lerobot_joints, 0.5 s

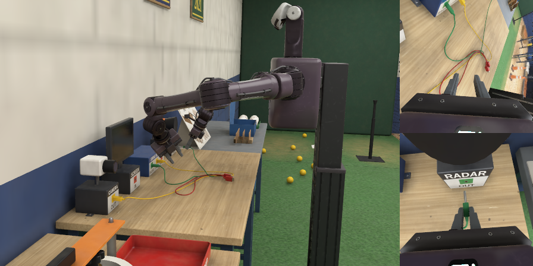R joints 71 71 -95 75 -38 -2 94, 582 -500 50, 48 0 -88, 0 -100 0, 13. L joints 84 43 -97 79 -64 39 79, 503 118 140, -25 -64 -73, -70 -40 59, 36. Torso joints 755. Base. Camera 106 1804 558, 17 -97 -18, -98 -18 2
{"right_j1.pos": 71.1, "right_j2.pos": 70.8, "right_j3.pos": -94.9, "right_j4.pos": 74.7, "right_j5.pos": -37.7, "right_j6.pos": -1.8, "right_j7.pos": 93.5, "right_grip.pos": 11, "left_j1.pos": 83.6, "left_j2.pos": 43.1, "left_j3.pos": -97.1, "left_j4.pos": 79.1, "left_j5.pos": -64.4, "left_j6.pos": 39.2, "left_j7.pos": 78.7, "left_grip.pos": 32, "t1.pos": 755.1, "forward.pos": 0.0, "left.pos": 0.0, "turn_left.pos": 0.0}

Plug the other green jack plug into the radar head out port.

{"right_j1.pos": 73.2, "right_j2.pos": 70.3, "right_j3.pos": -98.0, "right_j4.pos": 74.1, "right_j5.pos": -36.9, "right_j6.pos": -1.2, "right_j7.pos": 94.2, "right_grip.pos": 0, "left_j1.pos": 84.7, "left_j2.pos": 43.0, "left_j3.pos": -99.0, "left_j4.pos": 79.1, "left_j5.pos": -63.1, "left_j6.pos": 40.3, "left_j7.pos": 79.8, "left_grip.pos": 32, "t1.pos": 755.0, "forward.pos": 0.0, "left.pos": 0.2, "turn_left.pos": 0.0}
